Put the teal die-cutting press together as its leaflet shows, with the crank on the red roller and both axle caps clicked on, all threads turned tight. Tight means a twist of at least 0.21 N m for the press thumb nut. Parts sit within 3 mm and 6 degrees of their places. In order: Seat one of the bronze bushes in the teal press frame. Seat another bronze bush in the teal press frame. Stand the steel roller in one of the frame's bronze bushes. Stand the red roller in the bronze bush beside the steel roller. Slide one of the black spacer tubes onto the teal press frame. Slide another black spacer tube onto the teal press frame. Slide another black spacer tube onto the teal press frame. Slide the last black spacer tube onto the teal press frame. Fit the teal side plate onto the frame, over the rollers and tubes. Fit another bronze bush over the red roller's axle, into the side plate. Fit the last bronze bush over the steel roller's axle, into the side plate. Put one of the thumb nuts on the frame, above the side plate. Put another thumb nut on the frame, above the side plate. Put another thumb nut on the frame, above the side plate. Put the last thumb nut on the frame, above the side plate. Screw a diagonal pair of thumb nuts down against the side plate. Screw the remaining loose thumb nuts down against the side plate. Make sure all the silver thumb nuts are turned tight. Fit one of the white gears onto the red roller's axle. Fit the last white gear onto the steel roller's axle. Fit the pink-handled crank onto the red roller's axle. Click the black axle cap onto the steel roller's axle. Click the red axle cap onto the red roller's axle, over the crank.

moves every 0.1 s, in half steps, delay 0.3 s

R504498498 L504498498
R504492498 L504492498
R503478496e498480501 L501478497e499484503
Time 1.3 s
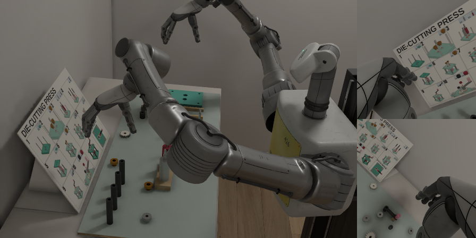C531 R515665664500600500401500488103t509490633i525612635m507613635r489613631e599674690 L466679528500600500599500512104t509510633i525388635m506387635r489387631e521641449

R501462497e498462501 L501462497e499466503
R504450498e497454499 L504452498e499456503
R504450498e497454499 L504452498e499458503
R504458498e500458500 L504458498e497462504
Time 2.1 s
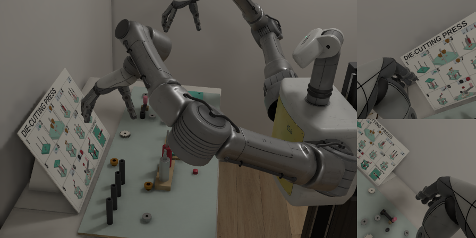C531 R515652663500600500401500488103t509490633i525612635m507613635r489613631e599662690 L466666528500600500599500512104t509510633i525388635m506387635r489387631e521628449

R504496498 L503496496
hold
L504498498
L507500501504500498500
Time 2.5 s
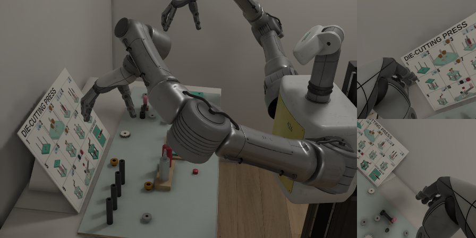C531 R514652664500600500401500488103t509490633i525612635m507613635r489613631e599661690 L466666528500600500599500512104t509510633i525388635m506387635r489387631e521628449

L512506505507500497500e498504496
L518510509512502492500e502502490
L528514516519502489500e503504488
L538516519525502483500e503508483
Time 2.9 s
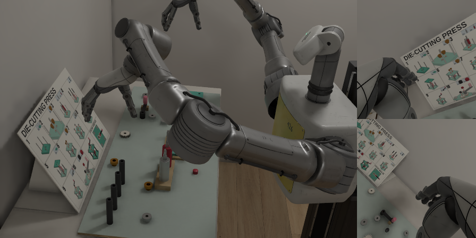C531 R514652664500600500401500488103t509490633i525612635m507613635r489613631e599661690 L467667529502600502599498512104t509510633i525388635m506387635r489387631e521629449

L545516525532500478500e503512479
L554514529536498474500e505512473
L562510532542496468500e506514471
L568502536548492461500e508516465
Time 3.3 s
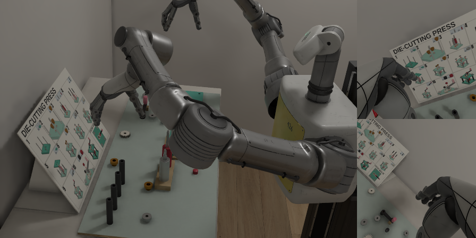C531 R515652664500600500401500488103t509490633i525612635m507613635r489613631e599661690 L474671534513597519598485510104t509510633i525388635m506387635r489387631e522630445

L570492535553486454500e510518462
L572480534557480448500e513518458
L576474532556476442500e517516456
L576466528553472436500e521510456
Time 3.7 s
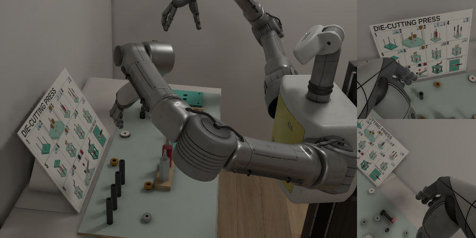C531 R515652664500600500401500488103t509490633i525612635m507613635r489613631e599661690 L489671543535579550590457506104t509510633i525388635m506387635r489387631e524632437

L568460520553466430500e526510452
L547456510552458424500e529508450
L522456500550448416500e533510448
L496462487547438408500e535510449
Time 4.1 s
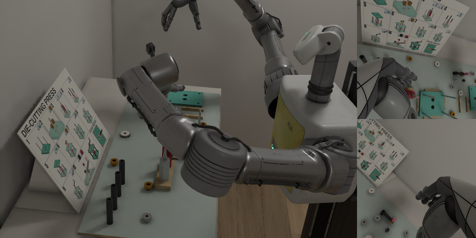C531 R515652664500600500401500488103t509490633i525612635m507613635r489613631e599661690 L504663551546534582561421498104t509510633i525388635m506387635r489387631e529633428

L467476469542430404500e539510448
L443500452538424399500e540510449
L426524434533418399500e543510450
L405514419532412406500e540508458
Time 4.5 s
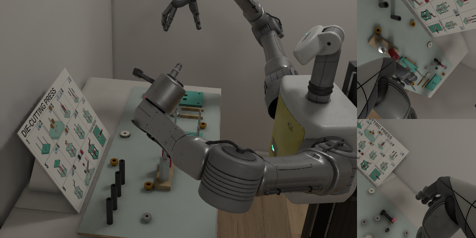C531 R514652664500600500401500488103t509490633i525612635m507613635r489613631e599661690 L502653550509482598505402482104t509510633i525388635m506387635r489387631e537634417

L389496405532408415500e539498466
L379484388538406417500
L381488369541408415500
L398496358546410416500e532498478
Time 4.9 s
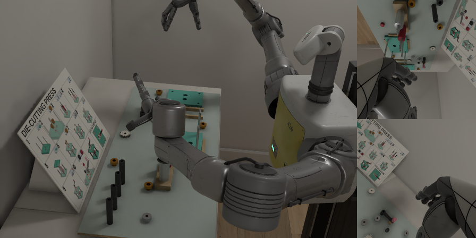C531 R515652663500600500401500488103t509490633i525612635m507613635r489613631e599661690 L479654533436479574464423447104t509510633i525388635m506387635r489387631e546635408

L426510358548412416500e529504477
L459528364547418417500e528504480
L484536376544424421500e527500482
L506540393543430424500e525500483
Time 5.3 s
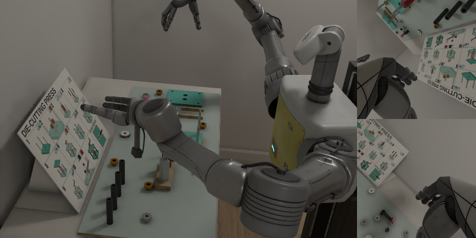C531 R514652664500600500401500488103t509490633i525612635m507613635r489613631e599661690 L456656503403518518477469408104t509510633i525388635m506387635r489387631e553634403

L524542408543434428500e526498485
L538544422540440432500e524502486
L546538435537446435500e523502487
L552532450533452440500e519502489
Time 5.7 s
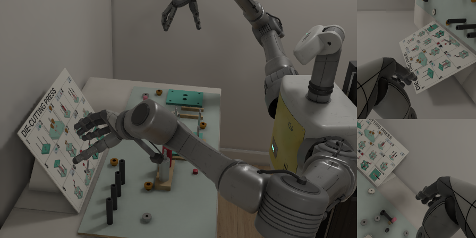C531 R515652664500600500401500488103t509490633i525612635m507613635r489613631e600661690 L457667478428568487520502402104t509510633i525388635m506387635r489387631e559634399

L553524463529458446500
L551518473524464453500
L548512479520470459500
L540508487517476467500
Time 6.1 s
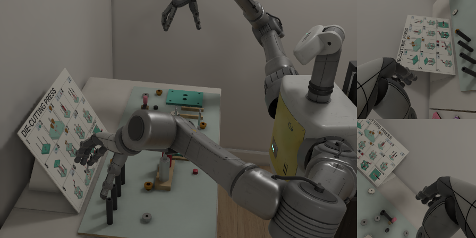C531 R515652663500600500401500488103t509490633i525612635m507613635r489613631e599661690 L468676467469594489555508417104t509510633i525388635m506387635r489387631e565634396

L533504491512482474500
L523502493506488481500
L513500496504494489500
hold
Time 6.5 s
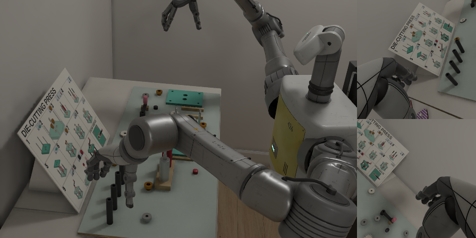C531 R515652663500600500401500488103t509490633i525612635m507613635r489613631e599661690 L478679465495600498571502430104t509510633i525388635m506387635r489387631e568634395

L504498498502500499500
hold
hold
hold
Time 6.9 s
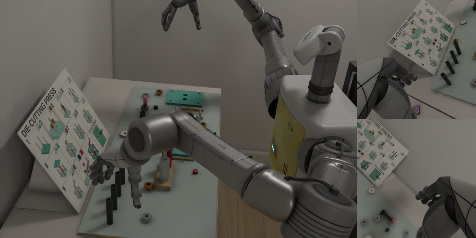C531 R514652663500600500401500488103t509490633i525612635m507613635r489613631e599661690 L480679464500600500573500432104t509510633i525388635m506387635r489387631e568634394

hold
hold
L505498497
hold
L504498498
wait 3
